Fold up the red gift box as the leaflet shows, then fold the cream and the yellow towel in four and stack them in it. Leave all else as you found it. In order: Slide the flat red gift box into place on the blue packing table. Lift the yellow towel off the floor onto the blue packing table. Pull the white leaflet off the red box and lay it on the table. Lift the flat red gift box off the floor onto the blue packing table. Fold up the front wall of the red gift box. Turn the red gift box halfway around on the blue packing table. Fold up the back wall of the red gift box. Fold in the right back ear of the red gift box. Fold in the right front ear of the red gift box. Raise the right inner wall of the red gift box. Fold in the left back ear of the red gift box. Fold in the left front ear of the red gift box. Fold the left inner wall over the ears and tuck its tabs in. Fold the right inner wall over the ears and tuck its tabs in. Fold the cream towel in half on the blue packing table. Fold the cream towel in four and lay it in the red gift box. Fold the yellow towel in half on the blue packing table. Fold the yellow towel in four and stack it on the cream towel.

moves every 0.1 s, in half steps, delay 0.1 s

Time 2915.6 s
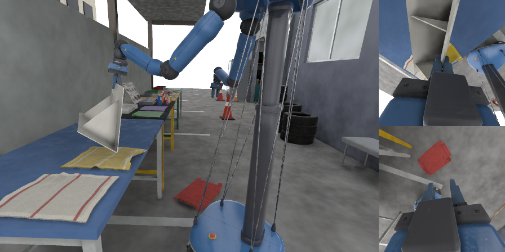C516 R554556706495598520586494551039e575515618 L393528534481598488587522543008e472500512

B531514487
B530514487
B530513487
B529513487
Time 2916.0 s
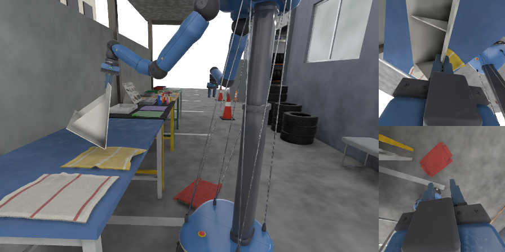C516 R547556708496598520588494547039e565515620 L378528544481598489589522540008e457500518

B529513488
B528512489
B527512489
B526511489
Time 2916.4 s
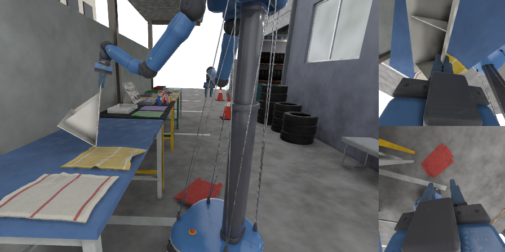C516 R540556711497598520590494544039e555515622 L366528553481598490590522537008e443500524

B525511489
B525511489
B524511490
B523510491
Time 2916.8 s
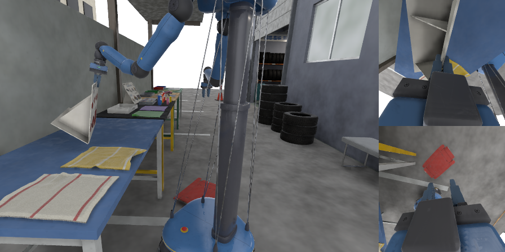C516 R535556714498598520591494541039e546515624 L355528561480598490592522534008e431500530

B521509491
B520509491
B520509491
B519509492
